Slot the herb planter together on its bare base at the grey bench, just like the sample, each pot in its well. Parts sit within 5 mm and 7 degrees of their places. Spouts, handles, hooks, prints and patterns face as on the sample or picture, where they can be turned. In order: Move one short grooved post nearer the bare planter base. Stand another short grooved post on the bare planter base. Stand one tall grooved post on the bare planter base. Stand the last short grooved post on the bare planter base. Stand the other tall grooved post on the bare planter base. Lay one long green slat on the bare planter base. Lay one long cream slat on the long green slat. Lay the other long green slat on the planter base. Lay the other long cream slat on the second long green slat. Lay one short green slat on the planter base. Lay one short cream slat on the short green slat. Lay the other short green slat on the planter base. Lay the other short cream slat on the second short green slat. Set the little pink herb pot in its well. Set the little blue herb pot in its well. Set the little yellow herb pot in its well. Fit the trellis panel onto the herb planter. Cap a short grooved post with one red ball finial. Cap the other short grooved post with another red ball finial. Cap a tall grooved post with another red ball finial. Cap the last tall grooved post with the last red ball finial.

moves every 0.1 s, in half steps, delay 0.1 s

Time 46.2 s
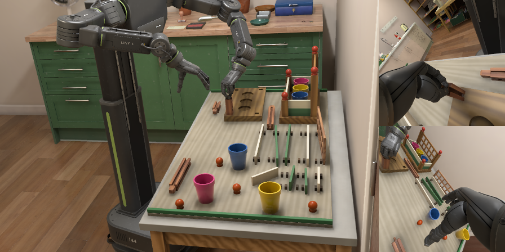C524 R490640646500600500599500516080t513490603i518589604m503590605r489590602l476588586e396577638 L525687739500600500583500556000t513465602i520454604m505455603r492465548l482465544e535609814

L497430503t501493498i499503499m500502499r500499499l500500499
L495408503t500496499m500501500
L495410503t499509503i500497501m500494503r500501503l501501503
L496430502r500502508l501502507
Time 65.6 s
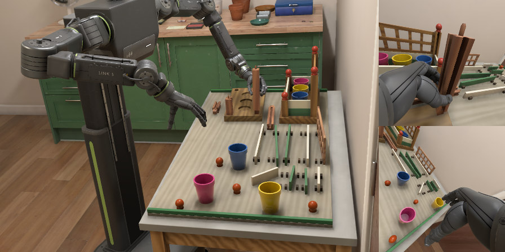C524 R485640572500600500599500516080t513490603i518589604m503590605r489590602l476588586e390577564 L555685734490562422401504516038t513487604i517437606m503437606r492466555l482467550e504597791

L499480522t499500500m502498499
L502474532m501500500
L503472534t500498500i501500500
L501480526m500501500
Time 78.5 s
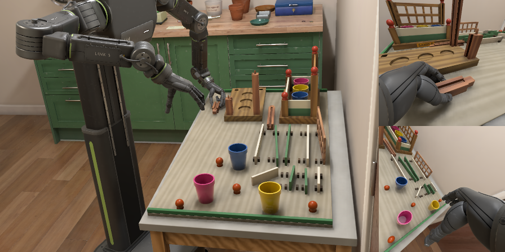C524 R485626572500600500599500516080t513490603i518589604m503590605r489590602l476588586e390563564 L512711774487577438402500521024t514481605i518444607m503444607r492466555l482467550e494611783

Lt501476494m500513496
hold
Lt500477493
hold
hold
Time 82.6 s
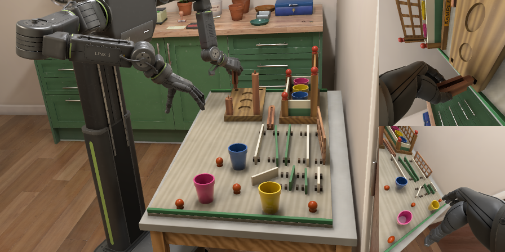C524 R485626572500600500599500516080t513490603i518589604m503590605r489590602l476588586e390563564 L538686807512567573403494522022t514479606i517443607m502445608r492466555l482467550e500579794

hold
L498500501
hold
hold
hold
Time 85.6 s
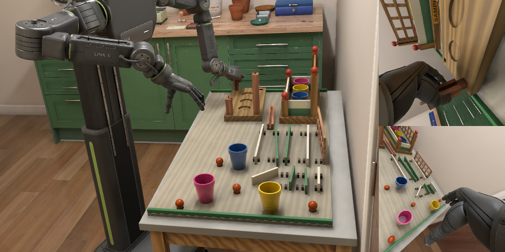C524 R485626572500600500599500516080t513490603i518589604m503590605r489590602l476588586e390564564 L538695808515561578403494523021t511481604i517445607m502449607r492466555l482467550e498593791

L499498503498500501500
hold
hold
hold
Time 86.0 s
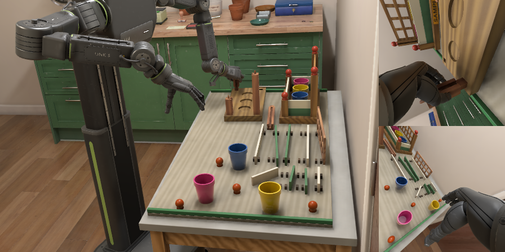C524 R485626572500600500599500516080t513490603i518589604m503590605r489590602l476588586e390564564 L538695808515561578403493524021t513478604i518443607m502447607r492466555l482467550e498592791

hold
L499502503t501497500i500508498m501509497
Lt500499500i500503499m500503499
Lt500499500i500499500m500499500
L496500502t500499499i500497500m500497500
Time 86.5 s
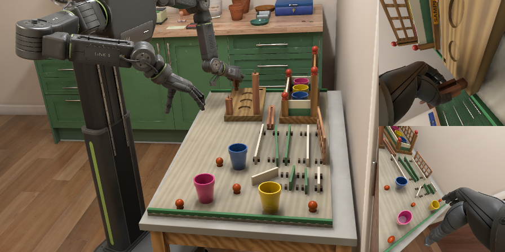C524 R485626572500600500599500516080t513490603i518589604m503590605r489590602l476588586e390564564 L538695808515561578403493524023t513481605i518444607m502448607r492466555l482467550e498592791

Lt500499499i499497500m500497500
Lt500501500i499497500m500497500
Lt500504500i499495500m499494500
Lt500509500i501492499m501488499
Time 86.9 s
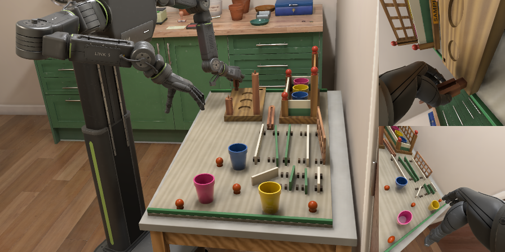C524 R485626572500600500599500516080t513490603i518589604m503590605r489590602l476588586e390564564 L538695808515561578403494523027t513481604i517440607m502444607r492466555l482467550e498592791

Li502493499m502489499
Lt500503500i503496499m503494498
Li502499499
Lm502500499
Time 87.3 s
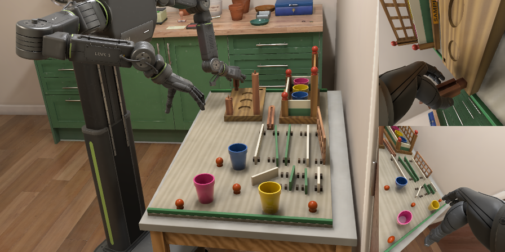C524 R485626572500600500599500516080t513490603i518589604m503590605r489590602l476588586e390564564 L538695808515561578403494523044t513489605i519432606m503433606r492466555l482467550e498592791

Li500501500m501500500
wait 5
L497498499
L495490489
L494480477
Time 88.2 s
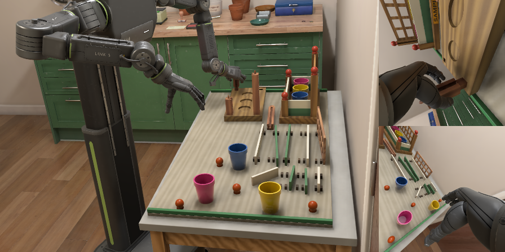C524 R485626572500600500599500516080t513490603i518589604m503590605r489590602l476588586e390564564 L538695808515561578403494523042t513488605i520433605m505433605r492466555l482467550e498592791

L492474468
L492474468e495484509
L494482478e493490508
L497490488e494496505
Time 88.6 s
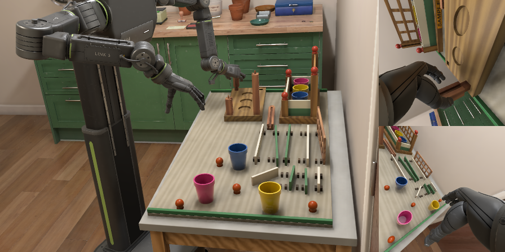C524 R485626572500600500599500516080t513490603i518589604m503590605r489590602l476588586e390564564 L537691802514561578403493523042t513488605i520433605m505433605r492466555l482467550e498589793

hold
hold
L498500501
L496498500498500501500t500498500i500502500m500502500
L488488497492498502500t500492500i500508500m500508500
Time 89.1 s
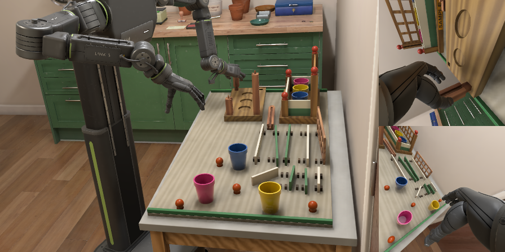C524 R485626572500600500599500516080t513490603i518589604m503590605r489590602l476588586e390564564 L537690802515561578403494523042t513488605i520433605m505433605r492466555l482467550e498589793

L477472493484496503500t500488500i500512500m500512500e497462512
L464452493474494505500t500488500i500513500m500512500e499428518
L455438492468494506500t500489500m500511500
L450428501461492507500t500496500i500506500m500506500
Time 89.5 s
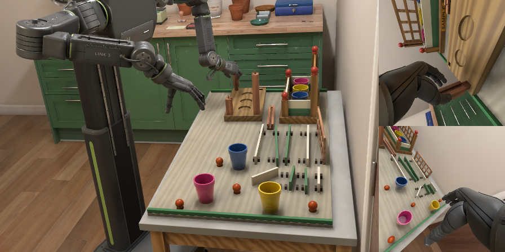C524 R485626572500600500599500516080t513490603i518589604m503590605r489590602l476588586e390563564 L533686801512568573403494522021t513478605i520445606m505444606r492466555l482467550e497582795

L449422515458490509500t500496500i500504500m500504500e546370472
L452422535456490509500t500494498i500504499m500503499e544378462
L460424552455492508500t500499500i500501500m500501500
L477438566454492506500t500499500
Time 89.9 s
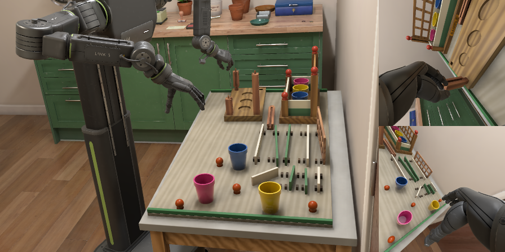C524 R485626572500600500599500516080t513490603i518589604m503590605r489590602l476588586e390563564 L524672803505586551402494518005t513470604i520452605m505452605r492466555l482467550e505557790

L499454573454494506500
L526482561454496506500
L547508540453498504500
L560530516455500503500
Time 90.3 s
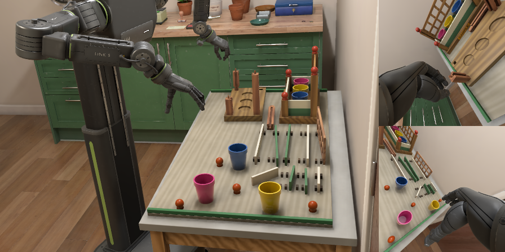C524 R485626572500600500599500516080t513490603i518589604m503590605r489590602l476588586e390563564 L524666812501596528402496517006t513470604i520451606m505451606r492466555l482467550e505551789

L564542501455500503500
L554544493461498502500
L538542491472496502500
L521530493482498499500
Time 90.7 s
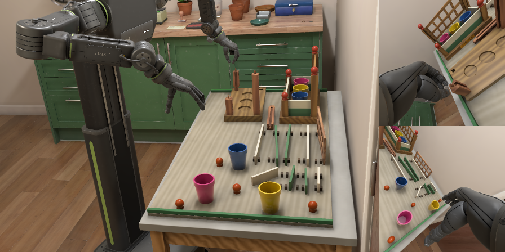C524 R485626572500600500599500516080t513490603i518589604m503590605r489590602l476588586e390563564 L535673813498600502402498518006t513470604i520451606m505451606r492466555l482467550e502561793

hold
L499504498497500499500
hold
hold
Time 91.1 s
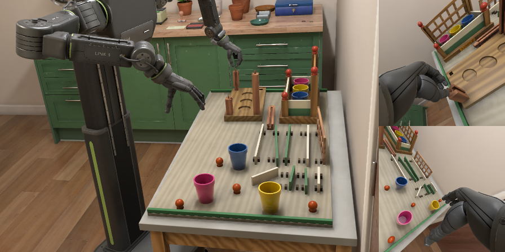C524 R485626572500600500599500516080t513490603i518589604m503590605r489590602l476588586e390563564 L538677812498600494401499517006t513470604i520451606m505451606r492466555l482467550e501566794

hold
hold
L497502499
L497510499499498498500
L499520498
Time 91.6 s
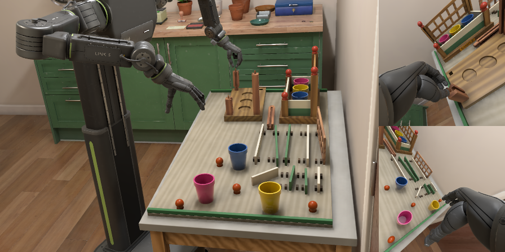C524 R485626572500600500599500516080t513490603i518589604m503590605r489590602l476588586e390563564 L538677812498600494401499517006t513470604i520451606m505451606r492466555l482467550e501566794

L499528498
L499530498
L496532495504502498500
L497528493508504498500
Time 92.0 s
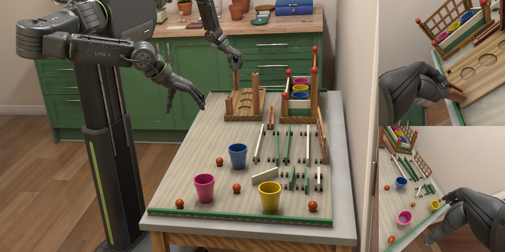C524 R485626572500600500599500516080t513490603i518589604m503590605r489590602l476588586e390563564 L538682811499600493401500516006t513470604i520451606m505451606r492466555l482467550e499571795

L494534487511504499500
L495532489511504499500
L496528495
L496526500i501499500
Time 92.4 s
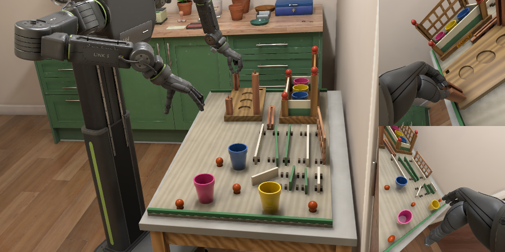C524 R484626572500600501599500516080t513490603i518589604m503590605r489590602l476588586e390563564 L538684809500600500402500519007t512471605i520452605m505451605r492466555l482467550e499573795

L496524502t501498500m501500500
L496522502
L496520502t501497499
L496522502m500499501
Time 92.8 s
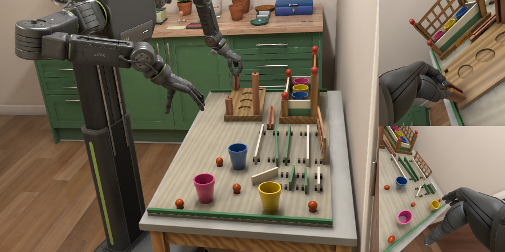C524 R485626572500600500599500516080t513490603i518589604m503590605r489590602l476588586e390563564 L538686809501600500402501519007t513472605i520452605m506452605r492466555l482467550e498575796

L497522503t501496499
L495524504m500498501
L495522503t500496499
L495524503t500495499i500498501
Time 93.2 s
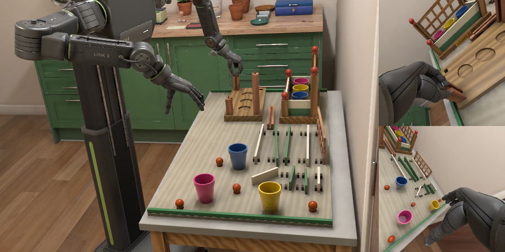C524 R484626572500600501599500516080t513490603i518589604m503590605r489590602l476588586e390563564 L538687809501600500402501519007t513472605i520452605m506452605r492466555l482467550e498576796

hold
Lm500497502
Lt501494499
hold
Lt501493498i500497502
